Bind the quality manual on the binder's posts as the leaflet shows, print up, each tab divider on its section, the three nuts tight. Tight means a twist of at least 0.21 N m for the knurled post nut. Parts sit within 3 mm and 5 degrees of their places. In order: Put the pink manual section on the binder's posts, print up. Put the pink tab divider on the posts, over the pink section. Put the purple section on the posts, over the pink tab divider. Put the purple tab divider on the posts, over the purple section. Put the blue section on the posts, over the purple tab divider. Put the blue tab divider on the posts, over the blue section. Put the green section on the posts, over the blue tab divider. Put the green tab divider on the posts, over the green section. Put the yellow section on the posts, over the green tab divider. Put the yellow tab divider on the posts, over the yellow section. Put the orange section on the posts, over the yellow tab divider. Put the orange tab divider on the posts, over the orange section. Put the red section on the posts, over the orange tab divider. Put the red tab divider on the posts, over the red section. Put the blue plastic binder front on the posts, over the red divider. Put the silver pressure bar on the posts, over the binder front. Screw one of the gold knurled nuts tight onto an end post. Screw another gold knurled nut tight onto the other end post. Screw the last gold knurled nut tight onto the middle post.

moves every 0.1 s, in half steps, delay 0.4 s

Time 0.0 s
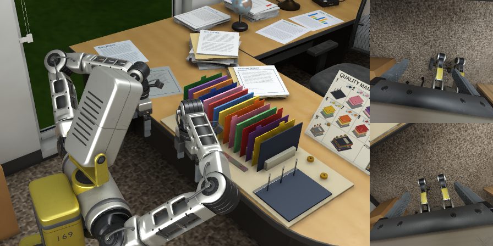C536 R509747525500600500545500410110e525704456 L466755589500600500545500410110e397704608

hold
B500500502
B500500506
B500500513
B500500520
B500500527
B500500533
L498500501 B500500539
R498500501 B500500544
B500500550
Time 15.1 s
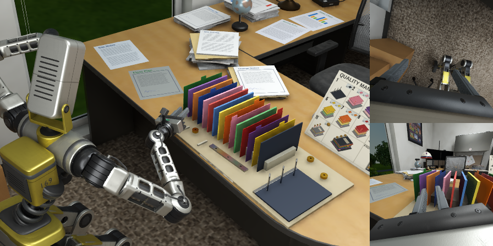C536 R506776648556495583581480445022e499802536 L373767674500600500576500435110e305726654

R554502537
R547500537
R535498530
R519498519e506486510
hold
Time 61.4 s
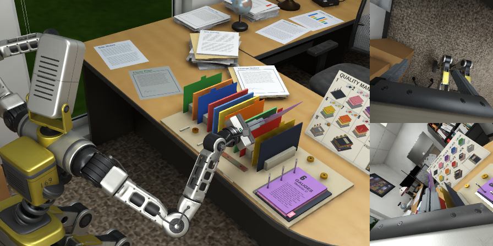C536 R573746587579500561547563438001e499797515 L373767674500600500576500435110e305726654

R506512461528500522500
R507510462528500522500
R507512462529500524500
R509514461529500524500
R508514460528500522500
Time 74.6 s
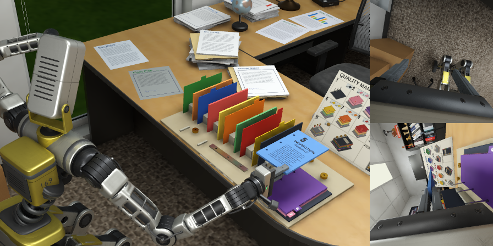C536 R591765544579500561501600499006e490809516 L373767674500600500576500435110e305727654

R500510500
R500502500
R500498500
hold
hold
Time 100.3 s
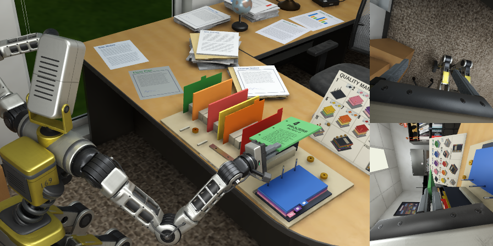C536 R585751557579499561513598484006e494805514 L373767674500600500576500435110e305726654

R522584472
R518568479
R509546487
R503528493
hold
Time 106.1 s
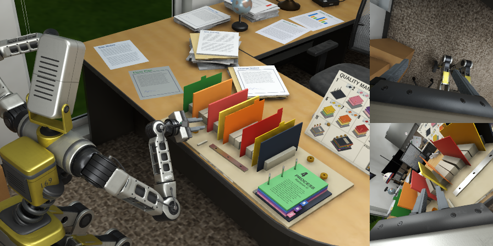C536 R523777626581525554532558425022e489812547 L373767674500600500576500436110e305726654

R449500587481490470500e485478559
R449500587481490470500e485474559
R451500588481492470500e481472559
R465500591484494475500
R484500591488494481500
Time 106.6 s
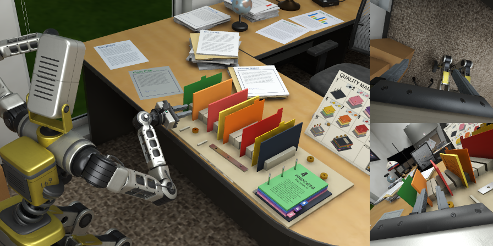C536 R508777652582511556551528419022e486809564 L373767674500600500576500435110e305726654

R501500573494496490500
R509500548
R508500523
R504502507
hold
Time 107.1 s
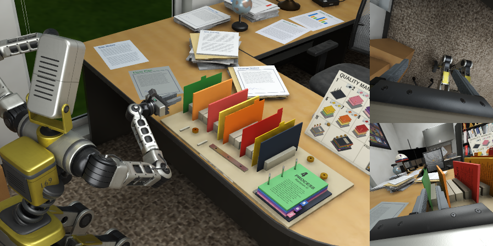C536 R499777674580501560559503420022e480801580 L373767674500600500576500435110e305726654

hold
hold
hold
hold
R502502499
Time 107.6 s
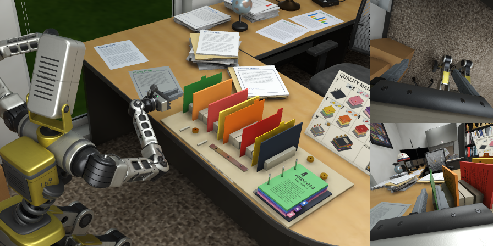C536 R500777683580500561561500420022e478799584 L373767674500600500576500435110e305726654

hold
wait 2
R510498508
R520498516
R528498522
R529500524
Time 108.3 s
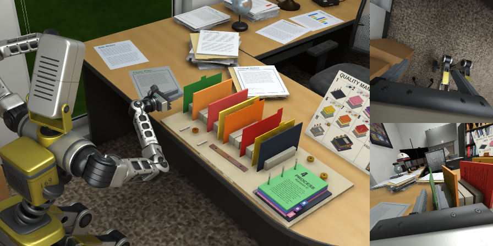C536 R500777682580500561561500420022e478799584 L373767674500600500576500435110e305726654

R528500522
R523500518
R514500510
Re506492501
hold
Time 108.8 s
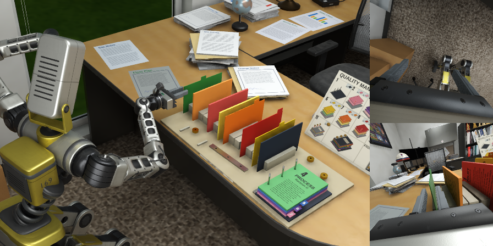C536 R506777687580500560560500420022e478796586 L373767674500600500576500435110e305726654

R500500500500500500478
R500500500
hold
hold
hold
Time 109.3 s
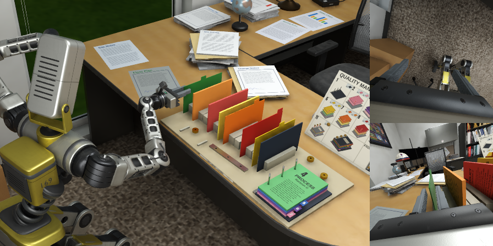C536 R509777689580500561561500420022e479794587 L373767674500600500576500435110e305726654

hold
hold
hold
R498498501
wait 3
R498480501
R498458501
R500430500500500500500
R500410500
R500394500
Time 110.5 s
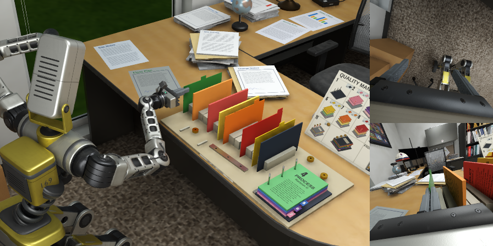C536 R509777689580500561561500420001e479794587 L373767674500600500576500435110e305726654

R500390500e505440523
R500388500e504434521
R503392493503500501500e504438517
R517420470509500506500
R533450441517500513500
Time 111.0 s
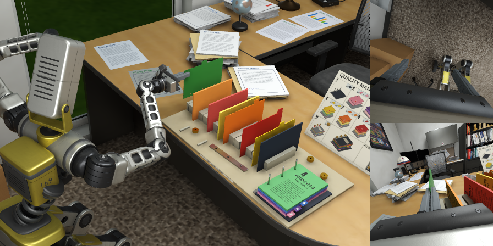C536 R509755689580500561561500420001e479786591 L373767674500600500576500435110e305726654

R547484418525500517500
R551506408527500521500
R553518405528500522500e544556434
R554518402530502521500e539552430
R555520404530502521500
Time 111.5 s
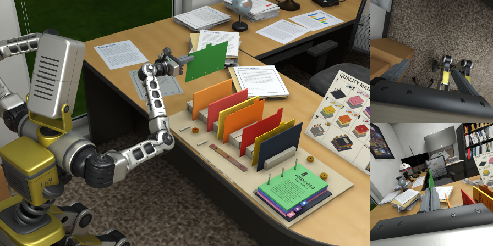C536 R513734681580500561560511421001e483775592 L373767674500600500576500435110e305726654

R555520404528500522500
R555520404528500522500
R552518403528502522500
R553518405528502522500e512540429
R553518405527502521500e509536425
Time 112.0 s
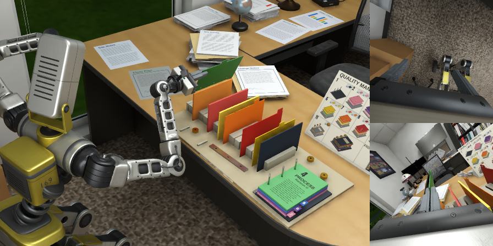C536 R525737658579500561556539427001e493789575 L373767674500600500576500435110e305726654

R553518405527502521500e503534427
R553518405530500521500
R552518403528500522500
R552518403528502522500
R553518405528502522500
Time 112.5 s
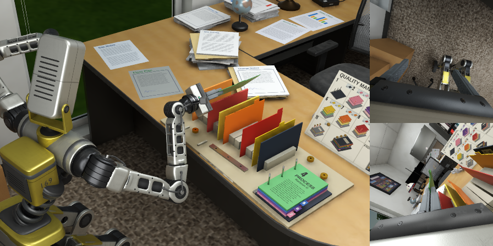C536 R539742632579500561545567441001e497801556 L373767674500600500576500435110e305727654

R553518405528502522500
R553518405528500522500
R553518405527500521500e484514453
R555518404527502521500e485512457
R553520405527502521500
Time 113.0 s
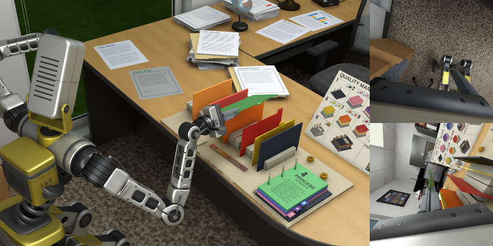C536 R553747606579500561529588462001e494809539 L373767674500600500576500435110e305727654

R554526406525502520500
R555532408521502518500
R554540414517500513500
R555548418513500509500
R555556422
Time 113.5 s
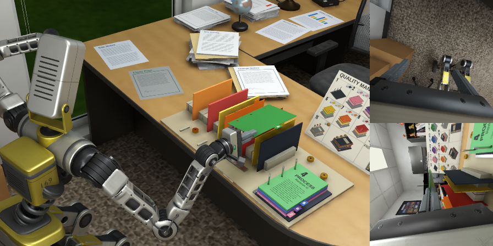C536 R567752580579500561511598486001e489813527 L373767674500600500576500435110e305726654

R554562425504502502500
R554566428
R553564433
R546556442
R537546453
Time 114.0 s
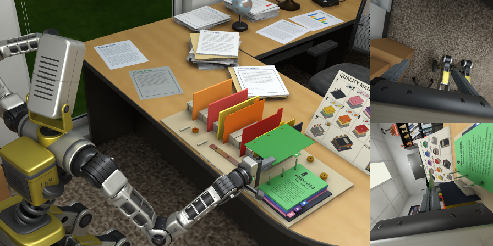C536 R581764557579500561500600500001e486814520 L373767674500600500576500435110e305726654

R521532470
R509522487
R503512498
hold
hold
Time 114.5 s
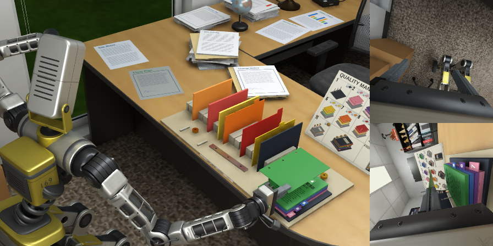C536 R593779541579500561500600501001e486813516 L373767674500600500576500435110e305726654

hold
R499506498
R498512497
R499514498
R500512500
hold
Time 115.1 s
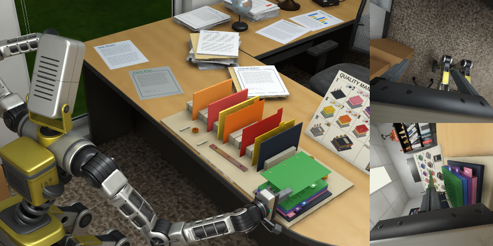C536 R595782539580500561499600501001e486813516 L373767674500600500576500435110e305726654

hold
hold
R498514501
R498528501
R500534500500500500500
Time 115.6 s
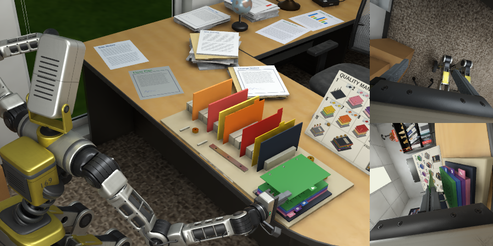C536 R595785539580500561499600501001e485814516 L373767674500600500576500435110e305726654

R500528500499500498510
R500520500500500500508
hold
hold
hold
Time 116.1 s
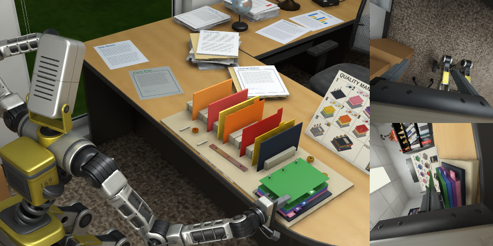C536 R594790539580500561500600500001e484815517 L373767674500600500576500435110e305726654

hold
R500498481
R503498460
R504498443
R500496441498500501514
R478478457494500502500
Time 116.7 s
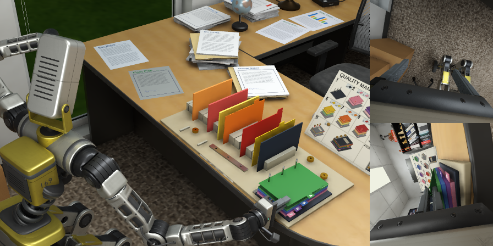C536 R594792539580500561499600501007e484816518 L373767674500600500576500435110e305726654

R456462487487498501500
R443466534477496505500
R441478571469494508500
R438484589465492508500
R436484590462492507500
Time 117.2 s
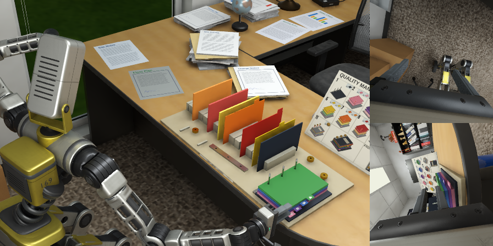C536 R592789526579502561499600497021e484813511 L373767674500600500576500435110e305726654

R436484590462492507500
R436486590463492505500
R438486589465492501500
R441486590465492496500
R444486590466492491500
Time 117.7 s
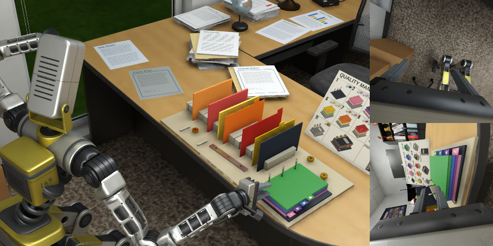C536 R576783546575526561493594467021e479814505 L373767674500600500576500435110e305726654

R445488589467490485500
R449490584469490482500
R455494578473490477500
R462496571477490472500
R468496565480490468500
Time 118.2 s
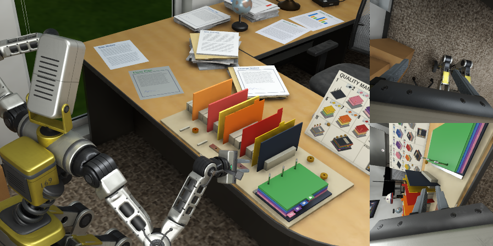C536 R560780570573543553499579438021e485807502 L373767674500600500576500435110e305726654

R470498561481490467500
R472498560484488467500
R472498560484488467500
R472498560484490467500
R470498561484490467500
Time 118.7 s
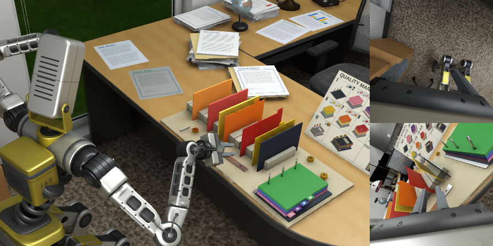C536 R550778588578538550519562423021e492800505 L373767674500600500576500435110e305726654

R470498561483488466500
R472498560483488466500e505508535
R472498560484490467500e505508537
R470498561484490467500
R470500561484490467500
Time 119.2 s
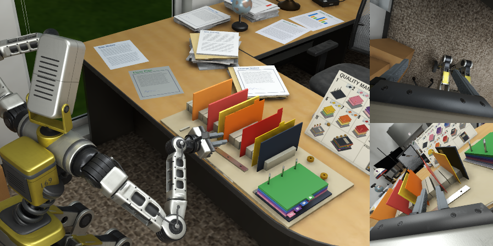C536 R542778606582520553544537418021e495802513 L373767674500600500576500435110e305726654

R481500571485490472500
R493500578488492477500
R505498568493496485500
R511500547
R511500524
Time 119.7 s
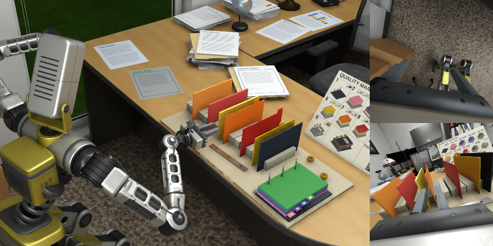C536 R535777622581504559558508419021e496805524 L373767674500600500576500435110e305726654

hold
hold
R500500500
R501500502
R509500506
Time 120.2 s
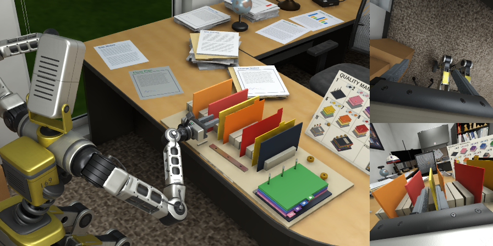C536 R536777636580500560560499420021e496807536 L373767674500600500576500435110e305726654

R519500512e507492507
R529500520e509490514
R531500523e506492520
R528500522e503494519
R522500517e502494515
R511500510e503496508
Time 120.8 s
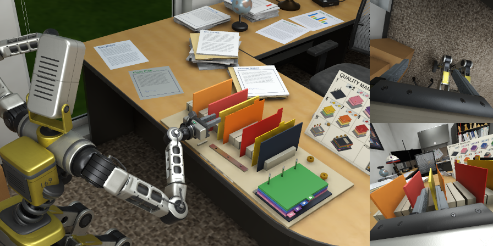C536 R538777637580500561561500420021e496806537 L373767674500600500576500435110e305726654

hold
R500500500
R502500499501500502478
hold
R500500500500500500500
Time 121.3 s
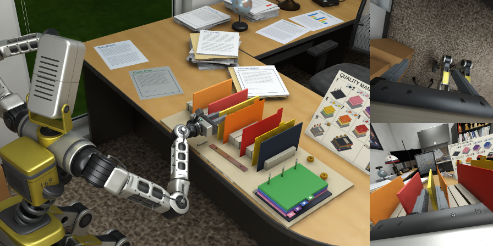C536 R545777642580500561561500420021e497804542 L373767674500600500576500435110e305726654

hold
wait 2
R500482500
R500458500
R500426500
R500406500
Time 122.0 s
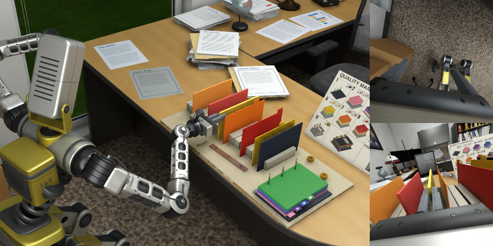C536 R545777642580500561561500420006e497804542 L373767674500600500576500435110e305727654

R500392500502500496500e524450530
R500386500e523444533
R502386499e521440537
R502388499e516440537
R506396487508500502500e513446527
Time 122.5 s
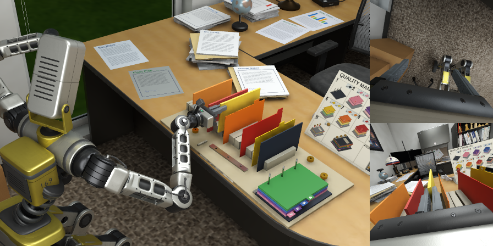C536 R545764642580501561561500420006e500799546 L373767674500600500576500435110e305727654

R512412474513500506500
R523456450520500513500
R533496429526500519500
R540520420530500521500
R540522420531500523500
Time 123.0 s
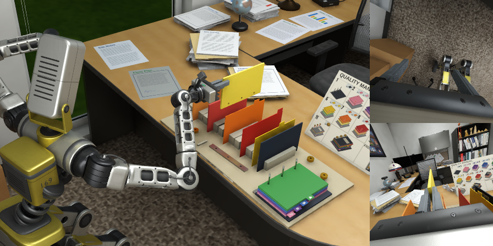C536 R545737641580500560560500420006e506783554 L373767674500600500576500435110e305726654

R538522421531502523500
R537522420531502523500
R537522420530500521500
R538522419530500521500
R540522420531502523500
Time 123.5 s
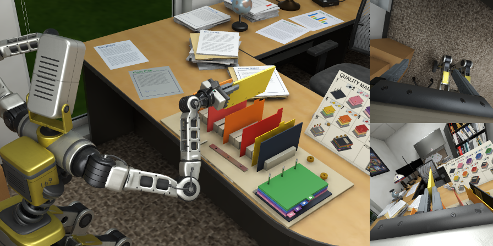C536 R554732623579500561558530425006e506787543 L373767674500600500576500435110e305726654

R540522420531502523500e482522452
R538522421531500523500e481522455
R537520420531500523500e479524466
R538522421529502524500
R540522420529502524500
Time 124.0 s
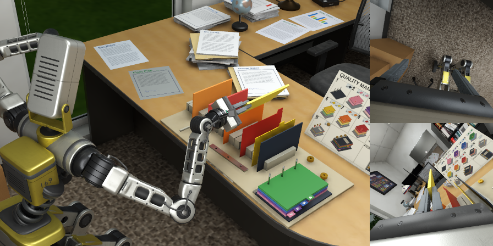C536 R563738602579500561548561438006e502796527 L373767674500600500576500435110e305726654

R540524420531500523500
R537522420531500523500
R537522420531502523500
R538522421531502523500
R540528420529502524500
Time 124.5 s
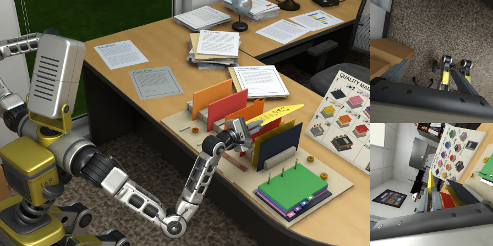C536 R572744583579500561534583456006e497802518 L373767674500600500576500435110e305726654

R540534418528500522500
R539550423526500519500
R539568430521502515500
R534584445513502509500
R528592458507500503500
